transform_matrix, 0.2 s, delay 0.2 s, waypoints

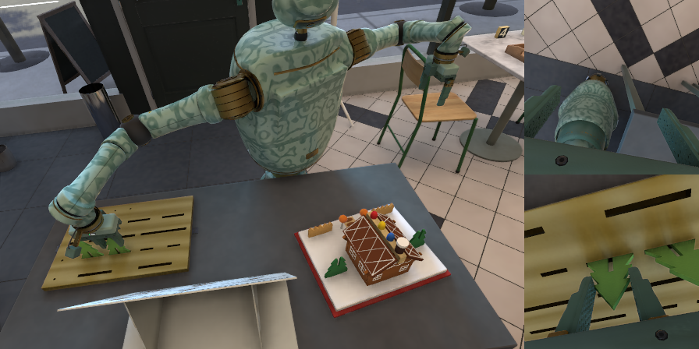R 52 -694 55, -14 7 -99, -51 -86 1, 39. L 298 433 200, 0 0 -100, 88 -48 0, 110. Base. Camera 736 -600 763, -61 40 -69, 60 80 -7
right matrix: 0.850 -0.508 -0.140 0.052 -0.503 -0.861 0.075 -0.694 -0.158 0.007 -0.987 0.055; gripper: 0.039
left matrix: 0.481 0.877 -0.004 0.298 0.877 -0.481 -0.001 0.433 -0.003 -0.003 -1.000 0.200; gripper: 0.110
base: 0.000 0.000 0.000

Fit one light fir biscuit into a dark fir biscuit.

right matrix: 0.850 -0.508 -0.138 0.052 -0.501 -0.861 0.082 -0.694 -0.161 -0.001 -0.987 0.085; gripper: 0.037
